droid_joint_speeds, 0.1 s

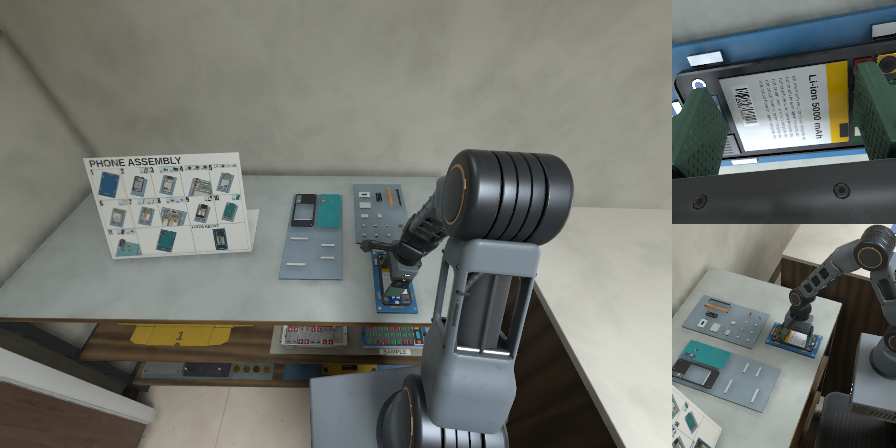R joints 13 25 126 24 33 -117, 413 -36 36, 1 23 -97, 99 -11 -1, 84. Torso joints 513. Base. Head -6 47. Camera 19 158 691, 68 -7 -73, -11 -99 0

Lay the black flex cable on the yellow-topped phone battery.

[0.00, -0.04, 0.00, -0.03, 0.04, 0.03, 0.10, 0.000, 0.000, 0.000, 0.00, 0.00, 0.00]
